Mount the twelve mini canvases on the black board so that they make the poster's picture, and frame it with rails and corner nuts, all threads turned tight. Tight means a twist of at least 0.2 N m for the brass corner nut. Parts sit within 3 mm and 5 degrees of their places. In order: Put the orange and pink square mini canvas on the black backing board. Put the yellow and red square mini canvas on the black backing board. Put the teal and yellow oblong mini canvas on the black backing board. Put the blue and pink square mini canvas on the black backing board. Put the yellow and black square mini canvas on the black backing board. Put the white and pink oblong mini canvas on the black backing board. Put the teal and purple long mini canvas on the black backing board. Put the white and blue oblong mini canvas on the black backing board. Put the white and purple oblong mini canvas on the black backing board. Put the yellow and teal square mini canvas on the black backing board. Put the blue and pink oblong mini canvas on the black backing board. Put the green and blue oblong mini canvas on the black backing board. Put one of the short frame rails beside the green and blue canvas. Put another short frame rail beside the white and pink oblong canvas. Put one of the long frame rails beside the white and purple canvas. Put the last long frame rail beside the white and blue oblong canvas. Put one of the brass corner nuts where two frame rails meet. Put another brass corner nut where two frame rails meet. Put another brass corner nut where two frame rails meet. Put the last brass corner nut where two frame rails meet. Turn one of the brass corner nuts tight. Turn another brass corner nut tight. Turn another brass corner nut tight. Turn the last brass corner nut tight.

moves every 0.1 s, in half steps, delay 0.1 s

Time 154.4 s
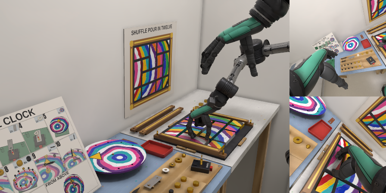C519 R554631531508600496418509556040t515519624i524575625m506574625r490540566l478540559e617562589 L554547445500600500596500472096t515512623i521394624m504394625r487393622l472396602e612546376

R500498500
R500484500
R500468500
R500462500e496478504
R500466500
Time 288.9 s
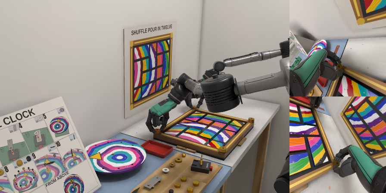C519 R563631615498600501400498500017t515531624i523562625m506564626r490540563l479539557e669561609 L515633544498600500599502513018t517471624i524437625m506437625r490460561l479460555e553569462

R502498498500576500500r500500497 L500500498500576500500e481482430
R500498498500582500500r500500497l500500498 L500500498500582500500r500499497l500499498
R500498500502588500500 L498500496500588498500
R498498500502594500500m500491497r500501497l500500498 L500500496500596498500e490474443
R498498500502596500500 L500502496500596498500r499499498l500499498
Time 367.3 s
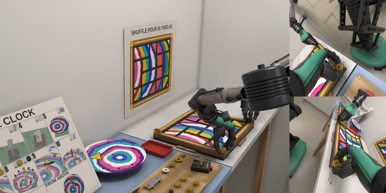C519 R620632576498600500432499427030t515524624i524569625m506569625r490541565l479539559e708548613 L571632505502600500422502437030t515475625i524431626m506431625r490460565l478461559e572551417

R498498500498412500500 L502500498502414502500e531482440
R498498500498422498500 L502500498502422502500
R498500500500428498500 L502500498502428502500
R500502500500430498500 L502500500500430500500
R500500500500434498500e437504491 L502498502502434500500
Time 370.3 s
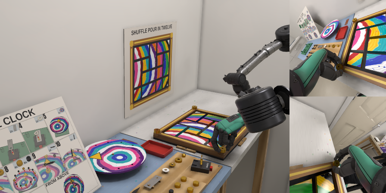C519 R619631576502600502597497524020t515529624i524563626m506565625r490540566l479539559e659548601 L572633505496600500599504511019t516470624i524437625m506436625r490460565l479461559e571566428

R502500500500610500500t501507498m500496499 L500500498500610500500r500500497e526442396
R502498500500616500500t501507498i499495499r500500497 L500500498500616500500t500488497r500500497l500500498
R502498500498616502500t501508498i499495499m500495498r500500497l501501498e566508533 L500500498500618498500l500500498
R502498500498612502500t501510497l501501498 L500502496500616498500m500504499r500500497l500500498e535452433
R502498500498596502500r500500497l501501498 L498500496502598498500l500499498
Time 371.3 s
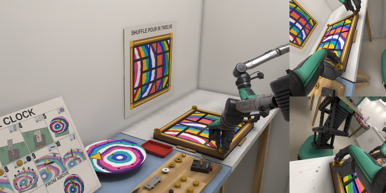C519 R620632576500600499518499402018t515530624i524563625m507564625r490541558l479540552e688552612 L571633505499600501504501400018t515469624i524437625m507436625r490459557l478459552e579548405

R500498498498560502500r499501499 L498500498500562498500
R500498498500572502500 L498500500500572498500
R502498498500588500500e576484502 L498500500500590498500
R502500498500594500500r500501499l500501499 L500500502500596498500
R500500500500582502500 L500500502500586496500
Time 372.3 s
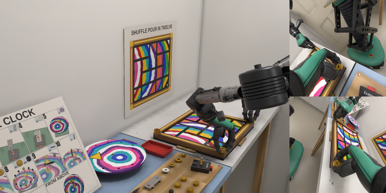C519 R620632576497600501411498455018t515530624i524563625m507564625r490542556l478542551e714548612 L571633505503600500405503468018t516469624i524437625m506436625r490458556l478458551e568553429

R500500498500562500500 L500498502500562500500
R500500498500570500500 L500498502498570500500e489498565
R498500498500580500500 L500498504498580500500
R498498500500592500500 L500498504498590500500e494492576
R498498500502604500500 L500498504498602500500e496486580
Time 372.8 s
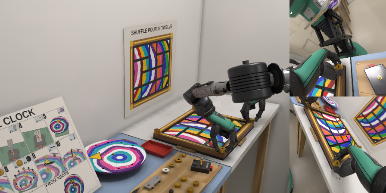C519 R620632576497600502401496515018t514531624i524563625m506565625r490542556l478542551e713554611 L571633505503600499404503529018t516469624i524437625m506436625r490458556l478458551e565554445

R498498500502614502500t504510498r500501500 L500498502498612500500
R498498500502618502500e386556493 L502498502498616500500t498489497r500499499e503482564
R498498500502610500500 L502498502498608500500
R498498500502588498500 L502498502498588502500
R498498500502560496500 L502498502498560502500
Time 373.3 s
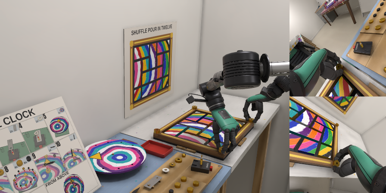C519 R619632576496600505455494589018t515530624i524563625m506564625r490543556l478542551e690567609 L571633505501600497467503594018t515469624i524437625m506436625r490457556l478458551e566550459

R500498500502530496500 L502498500500530500500
L502498500500510500500
R500498500500502498500
hold
R500498500500502500500t501506498i499497499m500497499 Lt500493498i499503499m500504498
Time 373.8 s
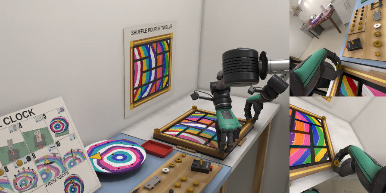C519 R619631576498600505473494596018t515531624i524563625m506565625r490543556l478542551e687569607 L571633506500600497487503599018t515469624i524437625m506436625r490457556l478458551e566549460

R500498502500504500500t500501500i500499500m500499500 Lt500499500i500501500m500501500
R500498504500488498500t500499500i500501500m500501500 L500498500502482500500t500501500i500499500m500499500
R502498504500444498500t500499500i500502500m500502500e547464520 L500496498502440500500t500502500i500498500m500498500e497504484
R504498502500404500500t501499500i500503500m500503500 L498496498502402500500t500502500i500498500m500498500
R504500500500386500500t500499500i500503500m500503500 L498498498500386500500t500503500i500497500m500498500
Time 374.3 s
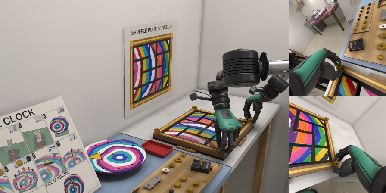C519 R619631576498600505452495587023t515527625i524564625m506566625r490543556l478542551e695564610 L571632505500600497461502592022t515471624i524436625m506434626r490457556l478458551e565550456

R504500500500382500500t500498500i500504500e612440509 L500500498500384498500t500504500i500496500m500496500e499514440
R506500500500382498500t499498499 L500500498502384498500m500498500
R506500500498390500500 L498500498502390500500r500500503l500501502
R504500500498408502500i500501500r500498503l500498503e542462497 L500502496500408500500r500501503l501502505e506502426
R502498500498424502500r500497504 L500500496500426500500r500502507l500501504
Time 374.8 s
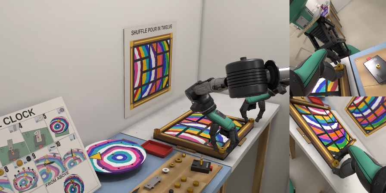C519 R620632576498600503400497508029t515525624i524569625m506568625r490543556l478542551e715551611 L571632505502600499402502518029t515475624i524431625m506431626r490458557l478459552e566553439

R500498502498432500500m500501500r500498506l501498506 L500500498502434500500m501500500r500501504
R500500502498434500500t500500501l500500504 L502500498502436500500l501502503
R500500502498438500500r500500503l500500502 L502500498502438498500r500500502l501502503e515492443
R500498502498440500500r500500502l500500502e478494504 L502500498502440498500l501501503
R500498502500440500500r500500502e480514502 L502500498502440500500r500500502
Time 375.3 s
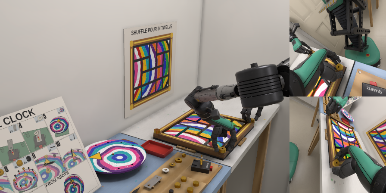C519 R620632576498600501413498451030t515524625i524569625m506569625r490540563l478540556e712546612 L571632505503600501408503461029t515475624i524431625m507431626r490459563l479462558e569552425

R500502500500426500500r500500502e472532502 L502500498500428500500r500500502
R500500500498412500500r500500502l500500501 L502500498500414502500r500500502l500500501
R498498498496410500500r500500502 L502500498500412502500
R498498500498418500500l500500501 L502500498500420500500
R498500500500426500500 L500500500500426500500
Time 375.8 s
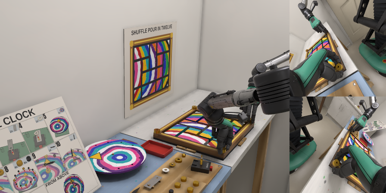C519 R620632576498600498465497406030t515524625i524569625m506569625r490540566l478540558e700553613 L571633504501600501453501412029t515475624i524431625m507431626r490459565l478461560e576549410

R500500502500430500500e434504497 L500500500502428502500
R500500502500434498500l501499501 L502500500502432502500
R500498502502436498500 L502498500502436500500
R498500500502438498500 L502500500500438500500
R498500500500436500500 L500500500500436500500
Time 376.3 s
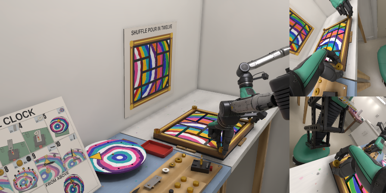C519 R620631576500600498524498403030t515524625i524569625m506569625r490540566l479539560e685554611 L571633504500600502512502401029t515475624i524431625m507431626r490459565l478461560e580549403

R498500500500430500500e437498483 L500498502500428502500
R498500500502424500500 L498498502502420502500
R498500500502414498500e432490477 L500498504502410502500
R500502500502400498500e428484472 L500498504502398502500
R498502500502388498500 L500498504500388502500e457546589
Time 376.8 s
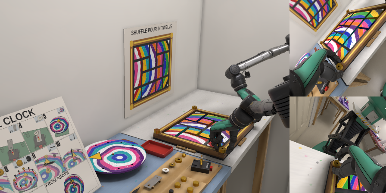C519 R620631576502600499580497440029t516525625i524569625m506569625r490540566l479539560e668553606 L572633505498600502572503431029t515475624i524431625m507431626r490459565l478461560e577556409

R498502498502384498500 L498498502500382502500
R498502498500396498500t499499499 L500500502498394500500
R500500498500418498500t498499499e471484484 L502500500498416500500e481540585
R500500498502446500500 L502500500498446500500
R500500498
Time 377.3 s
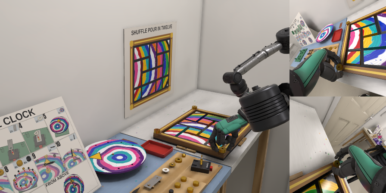C519 R619631576504600502598496521030t515524624i524569625m506569625r490540566l479539560e658549601 L571632505497600502599503511029t515475624i524431625m507431626r490459565l478461560e571566429

R500500500500494500500t500500501 L502500500496494500500
hold
R502500500
L500500500500500500500
Rt501506500i500495500m500495500 Lt500495500i500505500m500506500
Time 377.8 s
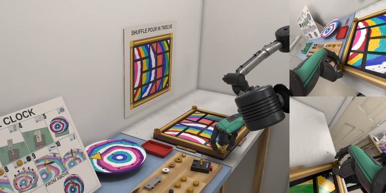C519 R619631576503600502596496527030t514524625i524569625m506569625r490540566l479539560e658549601 L572632505497600500599503517029t515475624i524431625m507431626r490459566l478461560e571567431

R500500498t501507500 L500500500498502500500
R500500496500502502500i500495500m500495500 Lt500495500i500506500m500506500
Rt500501500i500495500m500495500 Lt500495500i500506500
Rt500502499i500499500m500499500 Lt500501500i500506500m500501499
Rt500507498i499497499m500498499r500500499l500500499 Lt500498499i499502499m500503499
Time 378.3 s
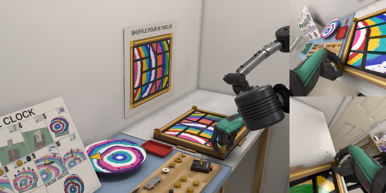C519 R619631576503600502596497526020t516529625i524564626m506565626r490540566l479539560e659549601 L571632505497600499599503516020t515471625i524437626m507436626r490459566l478461560e571567431

R500500500500524500500t500512497i499496498m500497498r500500497l500500497 L500502500500524500500t501493498i499503498m499505498r500500499l500499499
R500500502500568500500t500514496i499495498m500495497l501500497 L502502500500568500500t501488497i499504498m499507498r500500497l501500497
R502498502500602500500t501512497i499494498r500500497e533516519 L502500498500602500500t501491498i499503499m500505498l501499497
R504498502500614500500t503510498i499495499r500500497l501501497 L502500496500614500500t500490497i499504499r500500497
R504498502500616500500t507511498i499495499m499495499e562510531 L500500496498618500500t500490497m500505498r500500497l501499497
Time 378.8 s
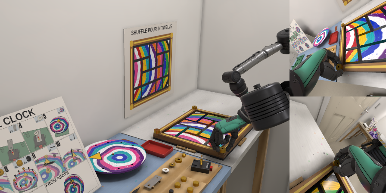C519 R619631576503600501597498477018t510531624i524563625m507564624r490540563l479539557e664552604 L571633505497600500594503467018t516471624i524438625m506437625r490459563l479461557e574559415

R504498504500618500500t511512497i499494498r500500497 L500502496498618498500t500489497i499505499m500506498
R504498506500608500500t515513497i498493498m499496499r500500497l500500498e578502532 L500502496500606498500t499489497r500500497e528454448
R506500506498588502500i498492498l500500498 L500502496500586498500i499506498r500499497l500500498
R508500505498572502500i498491498m500497499r500501497l500500498 L498502496500572498500l500500498
R508500503500566500500 L500502496500566498500
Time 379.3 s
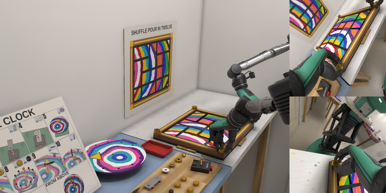C519 R619631576500600498543498410016t512532624i523565626m506562624r491540559l479540553e681553611 L571633505498600500532501405018t516470624i523437625m507437625r490459559l479460554e580549404

R508500501500564500500e559492513 L498502496500564498500r500499498l500499498
R508500501500562500500t509512497i499490497r499501499l500501499 L498502498498562498500
R510500501498560500500 L498502498498562498500
R510500499498564500500 L498502498500566498500e484510525
R510500499500580500500r500501499l500501499 L500500498500582498500
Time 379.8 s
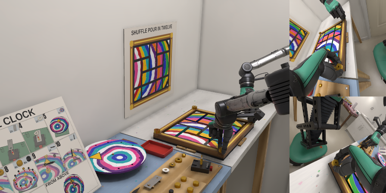C519 R619632576499600498489498401016t513532624i524564626m506562624r490542557l479541552e696552613 L571633505499600501477500403018t516470624i524437625m507437625r490458557l479459551e576548408

R510502497500594500500 L500500498500596496500
R508500497500590500500e572480498 L500498500500592496500t498490498r499499499l500499500
R508500495500576500500 L500498502500580498500
R509500493500568502500 L498498502498570498500
R507500491498566502500 L498498500498566498500
